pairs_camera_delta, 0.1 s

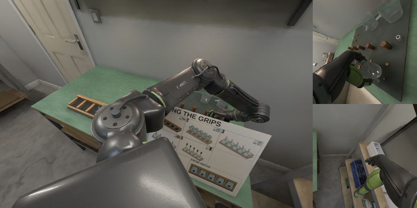R 518 118 38, 0 69 72, 91 -29 28, 96, tips 15 -12 123, 21 106 124, 4 106 125, -13 107 122, -28 104 102. L 325 110 648, -28 74 61, 38 67 -65, 55, tips 15 -11 125, 24 -81 125, 7 -81 125, -10 -40 60, -21 -40 54. Base. Head 66 46. Camera 616, 0 -69 -72

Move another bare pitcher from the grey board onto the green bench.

R: position x=+0 y=+0 z=+0 rotation rx=+0.0 ry=+0.1 rz=+0.0 | L: position x=+0 y=-8 z=-8 grip=-15 thumb thumb_x=+2 thumb_y=-36 thumb_z=-8 index index_x=-2 index_y=+18 index_z=-3 middle middle_x=-1 middle_y=+19 middle_z=-5 ring ring_x=+0 ring_y=-1 ring_z=-3 little little_x=+0 little_y=-1 little_z=-2 | base forward=+0 left=+0 turn_left=+0.0 | head pan=-0.1 tilt=+0.0
